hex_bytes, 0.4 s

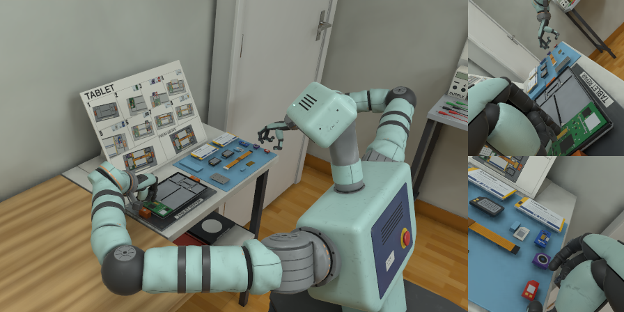R 196 799 1406, -20 95 -23, -76 0 65, 27, tips 13 12 91, 13 66 91, 5 37 62. L -149 768 1014, 17 95 28, -48 32 -82, 0, tips 18 -37 67, 15 -39 104, 5 -37 62. Base. Camera 814, 5 52 86, 100 -10 0

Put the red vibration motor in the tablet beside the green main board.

80A7F27FF800800800AC68008008008008008008008008007FB7FE7F6800800800FFF8008008008018187FE800800800800800800
